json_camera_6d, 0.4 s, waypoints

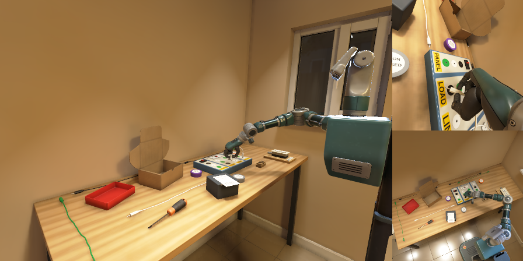R 224 181 1237, -2 92 39, -100 -1 -3, 1, tips 18 36 105, 18 58 107, 6 45 62, -10 43 56, -22 42 51. Base. Camera 453, 2 -99 -16
{"arm": {"position": [0.224, 0.181, 1.237], "rotation": [0.025, 0.389, -0.921, -0.999, -0.010, -0.031], "gripper": 0.001, "thumb": [0.018, 0.036, 0.105], "index": [0.018, 0.058, 0.107], "middle": [0.006, 0.045, 0.062], "ring": [-0.010, 0.043, 0.056], "little": [-0.022, 0.042, 0.051]}, "base": [0.000, 0.000, 0.000]}

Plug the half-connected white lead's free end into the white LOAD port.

{"arm": {"position": [0.183, 0.158, 1.270], "rotation": [0.110, 0.634, -0.765, -0.991, 0.007, -0.137], "gripper": 0.000, "thumb": [0.019, 0.049, 0.098], "index": [0.020, 0.046, 0.100], "middle": [0.007, 0.045, 0.062], "ring": [-0.011, 0.043, 0.056], "little": [-0.022, 0.042, 0.051]}, "base": [0.000, 0.000, 0.000]}
